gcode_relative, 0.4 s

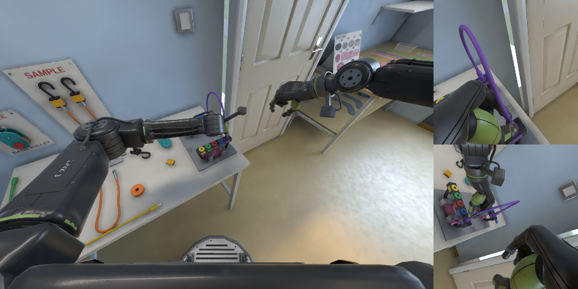R 530 -230 1058, 32 -4 -95, 47 87 12, 16, tips 15 25 124, 15 68 126, 7 43 74, -9 40 66, -21 38 59. L 564 -44 914, 16 -37 -91, -95 -31 -4, 0, tips 17 -35 124, 16 -56 126, 7 -45 63, -10 -42 56, -22 -42 51. Base. Head 0 50. Camera 96 -2 1386, 64 0 -77, 0 -100 0

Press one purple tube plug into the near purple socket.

T1 G91 G1 X1.1 Y-0.2 Z-0.6 A0.0 B0.0 C0.0 S15.5
T2 G91 G1 X3.3 Y-2.0 Z19.3 A0.0 B0.0 C0.0 S0.0
